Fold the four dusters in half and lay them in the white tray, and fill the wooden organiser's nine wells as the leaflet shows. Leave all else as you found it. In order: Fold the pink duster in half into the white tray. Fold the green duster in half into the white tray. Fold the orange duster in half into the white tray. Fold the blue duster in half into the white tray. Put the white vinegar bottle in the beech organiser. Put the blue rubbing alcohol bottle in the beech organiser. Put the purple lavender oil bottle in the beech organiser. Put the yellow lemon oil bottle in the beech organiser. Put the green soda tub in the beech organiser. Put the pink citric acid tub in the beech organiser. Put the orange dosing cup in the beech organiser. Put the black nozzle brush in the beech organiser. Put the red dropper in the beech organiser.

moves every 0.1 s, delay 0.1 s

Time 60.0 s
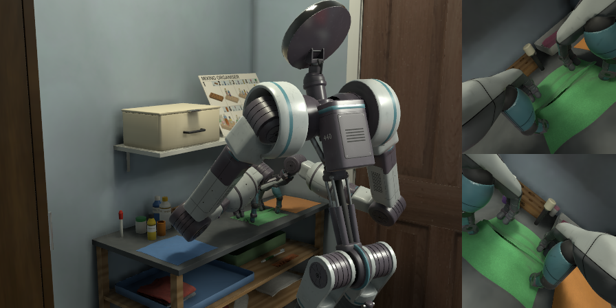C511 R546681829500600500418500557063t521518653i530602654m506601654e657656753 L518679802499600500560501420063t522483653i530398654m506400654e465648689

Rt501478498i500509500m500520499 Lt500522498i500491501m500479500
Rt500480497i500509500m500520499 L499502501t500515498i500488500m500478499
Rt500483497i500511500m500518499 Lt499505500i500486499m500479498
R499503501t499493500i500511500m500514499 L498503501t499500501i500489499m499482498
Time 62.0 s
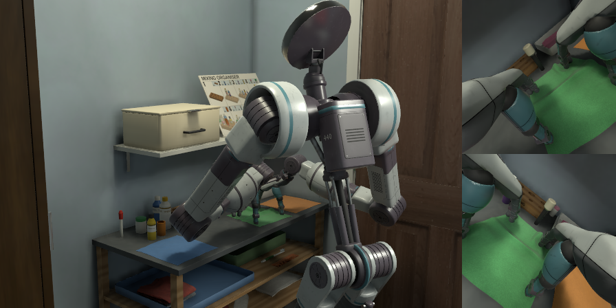C511 R546681829500600500418500557107t521497654i530621655m506627654e657656753 L518679802499600501560501420110t522505653i530379655m506371654e466648689

R500504500i500501500
Li500499500m500501500
Rt500499499
Rm500501500 Lt500499500
hold
Ri500499500m500500501 L500504500
Rm500499501
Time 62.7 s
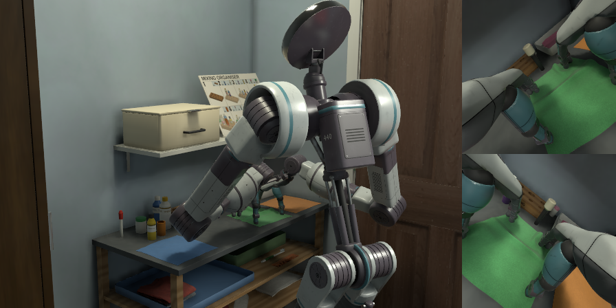C511 R546681829500600501418499557107t521496653i530621655m506627654e657656752 L518679802499600501560501420110t522505653i530378655m506371654e466648689

hold
hold
L500503500
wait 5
R500499500 L500499500
R500494500 L499494500
R500490501 L499490501
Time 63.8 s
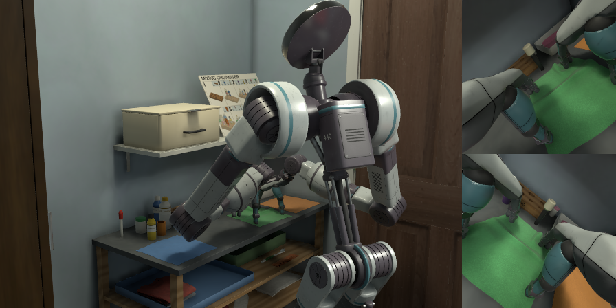C511 R546681828500600500418499557107t521496653i530621655m506627655e658656752 L518679802499600500560501420109t522504653i530378655m506372654e466648689

R500489500t500495500i500504500m500498500 L500488501t500504500i500498499m500504500
R500493500 L501493499
Ri500502500
R500500500 Lt500501500
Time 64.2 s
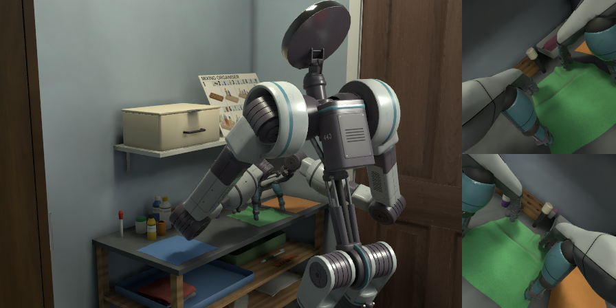C511 R546677829500600500418500557113t521492653i530625655m506625655e657655754 L517675802499600500560501420112t522508653i530376654m506375654e465647690

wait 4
R500501499
hold
hold
R500501500
hold
Rt500504500i500497500m500497500 L500500501t500496500i500505500m500504500
R500500501t500507500i500494500m500494500 L499500502500501500500t500492500i500509500m500507500
R500500501500501500500t500509500i500492500m500491500 L499500502t500490500i500511500m500510500
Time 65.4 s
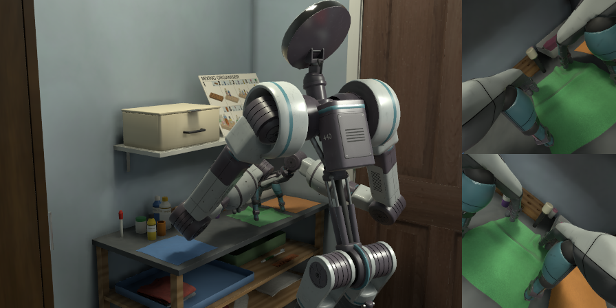C511 R546677828500600500418500557111t521493653i530623655m506624655e657655754 L517675802499600500560501420110t522507653i530378654m506377654e465647690

R501500501t500510500i500491500m500490500 L499500501500502499500t500490500i500510500m500510500
R501500501499501499500t500510500i500490500m499490500 L500500501t500490500i500510500m500510500
Rt500511500i500490500m499490500 L499500502500501500500t500489500i500510500m500510500
R500500501500501500500t500511500i500490500m500489500 L499500502500501500500t500489500i500511500m500511500
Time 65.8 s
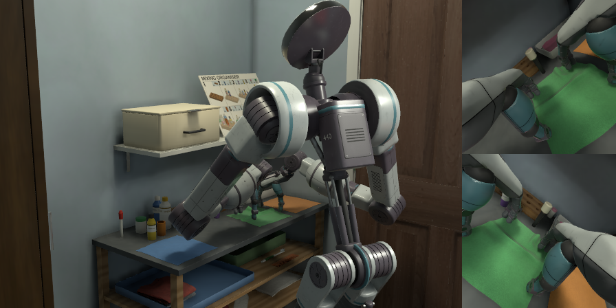C511 R547677829500600500419500558086t521505653i530611655m506612655e657655754 L517675802500600500559500419084t522494653i530392654m506389654e465647690

R500501501500501500500t500510500i500490500m500489500 L499500502500502500500t500489500i500511500m500511500
R501500501t500509500i500490500m500489500 L499499502t500490500i500511500m500511500
R501499502500501499500t500509500i500490500m500489500 L499499502500501500500t500491500i500504500m500511500
Rt500509500i500495500m500494500 L500500502500501500500t500493500i500504500m500505500
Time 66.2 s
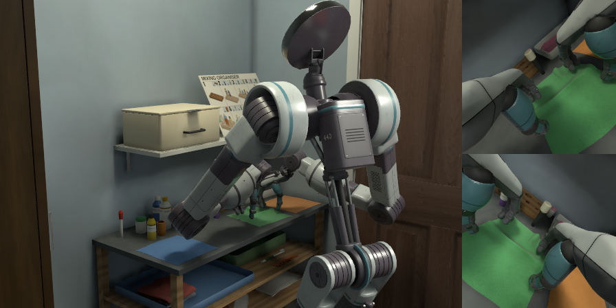C511 R547677829501600499419501559060t521518653i530598655m506598655e657655754 L517675803500600500557500418056t522481653i530406654m506404654e464647690

R500500500500501500500t500502500i500495500m500495500 L500500501t500498500i500503500m500504500
R500501500t500503500 Lt500498500
Ri500496499m500498499 Lt500495499i500503500m500503499
Rt501508499i500493499m500497499 Lt500499500i500500501m500501500
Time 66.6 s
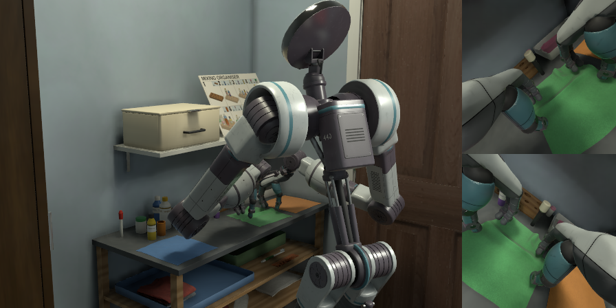C511 R547677830501600499420501560046t521524653i530590655m506590655e656655754 L517675804500600500556500417044t522475653i530410654m506411654e464646691

Rt500501500i500500499m500500499 Lt500497500i500501500m500501500
Ri500502500m500501500 Lt500501500i500499500m500499500
Lm500499500
Rt500499500
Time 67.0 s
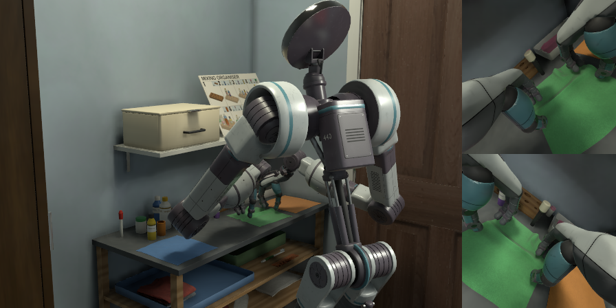C511 R547677830501600499420501560041t521528653i530588654m506589654e656655754 L517675804500600500556500417040t522472653i530411654m506412654e464646691

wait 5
R500503500 L500504500
R500507500 L500507500
R500509500 L500509500
R500508500 L500508500
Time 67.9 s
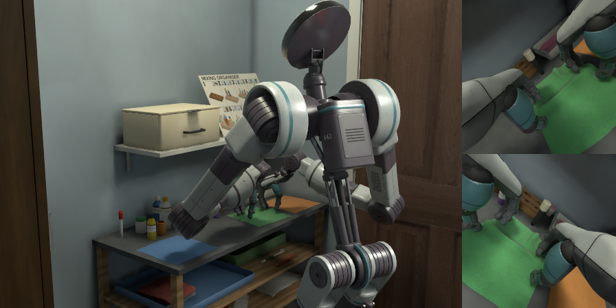C511 R547678830501600499420501560042t521527653i530589654m506589654e657655754 L517676804500600500556500417042t522473653i530410655m506411654e464647690

hold
hold
hold
hold
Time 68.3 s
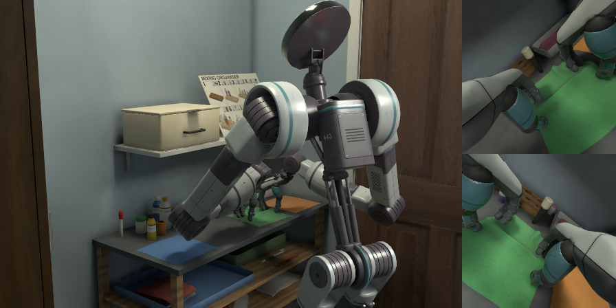C511 R547680830501600499420501560042t521527653i530589654m506589654e657656753 L517678804500600500556500417042t522473653i530410655m506411654e465647689

R500501500 L500501500
R500502500 L500502500
R500503500 L500503500
R500504500 L500504500
R500505500 L500504500
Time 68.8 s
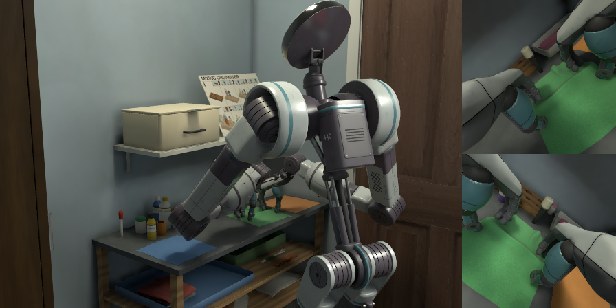C511 R547681830501600500420501560042t521527653i530589654m506589654e657656753 L517679804500600500556500417042t522473653i530410655m506411654e465647689

L500504499i500501500
L500505500
R500504500i500501501 L500504500
Lt500500501
hold
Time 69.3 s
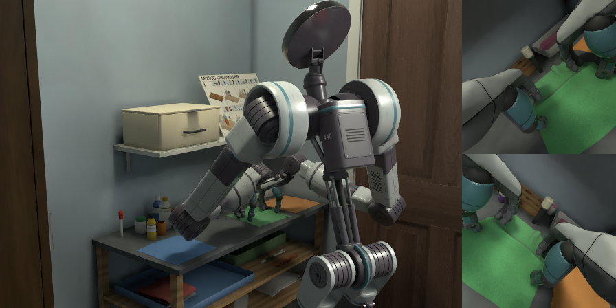C511 R547681830501600500420501560042t521526653i530588655m506589654e657656753 L517679804500600501556501417042t522473653i530410654m506411654e465648689

Lm500499501
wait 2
Rt500502500i500498500m500499500 L500504500t500498500i500502500m500501500
R500504500t500505500i500495500m500496500 L500503500t500494500i500505500m500505500
R500503500
Rt500505500i500494500m500496501 Lt500494500i500505500m500505500
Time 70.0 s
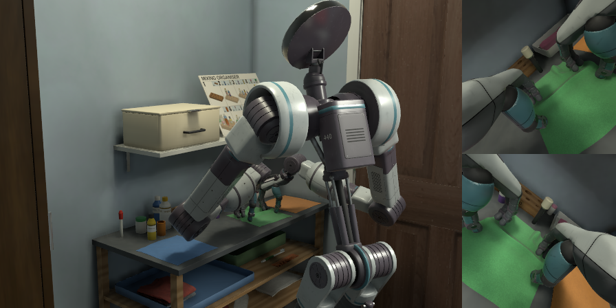C511 R547681830500600500420500560039t521528653i530588655m506588654e657656753 L517679804500600500556500417040t522472654i530412655m506411655e465648689

Rt500504500i500499499m500496500 Lt500498499i500505500m500505500
Rt500504500m500495500 L499502500i500505500m500505500
Rt500504500m500495500 Li500505500m500506500
Rt500504500i501500500m500495500 L500502500i500505500m500501500
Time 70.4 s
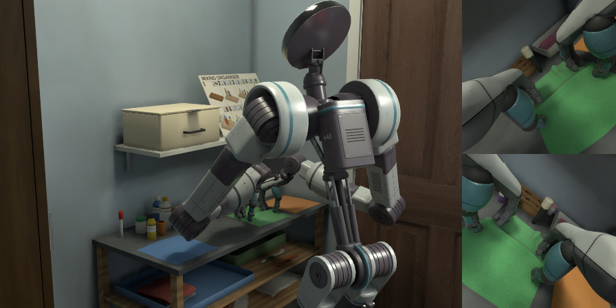C511 R547681830500600500420500560031t521533653i530587655m506582654e657656753 L517679804500600500556500417033t522470653i530419655m506416655e465648689

Rt500505500i500501500m500495500 Li500505500m500499500
Rt500506500m500495500 Li500506500
Rt500506499m500495500 L500503500i500506500m500499500
Rt500502499m500495500 Li500507499
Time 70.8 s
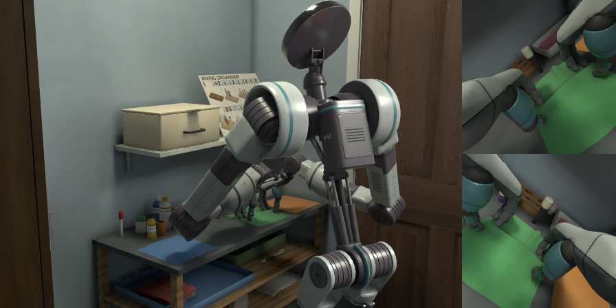C511 R547681830501600499420501560027t522535654i530588654m506576655e657656753 L517679804500600501556501417029t522470653i530423655m506417655e465648689

Rm500495500 Lt500494499i500506498m500503499
Rm500494500 Lt501480496i500514495m500507498
Rm500494500 Lt503469490i500521491m500511496
Rt500507499i500497500m500497499 L501502499t503470489i499520491m500511496
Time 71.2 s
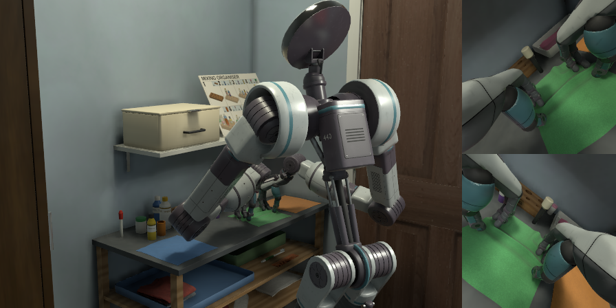C511 R546681830501600500420501560023t521537653i530588654m506571655e657656753 L516679804500600501556501417017t522462652i530431654m506420654e465648689

Rt502520494i500488497m501494496 Li499516494m500508498
Rt503531489i500480495m501491495 L500502500i499516493
Rt503528488i500480494m500491495 Lt503479492i500518493m500504500
R500502500t502518492m500492496 Lt504477491i500520491m500504499
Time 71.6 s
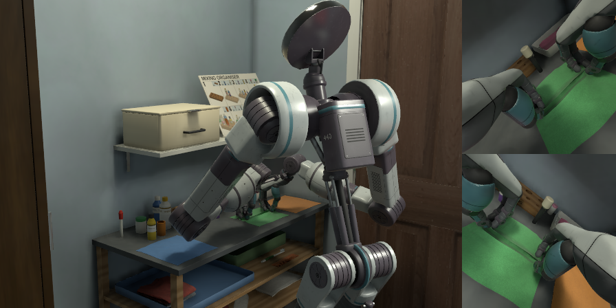C511 R547681830501600500420501560000t524554648i530576652m506566652e657656753 L517679804500600500556500417000t521451649i529436653m506431650e465648689

Ri500489497m501491497 L500503499i501521491m500504499
R500503500t501516493m501491497 Lt504476490i500522491m501504500
Rt501517492i499488496m501491496 Lt504475490
Rt501519492i499487496m500490496 Lt505474489i500523490m500503499
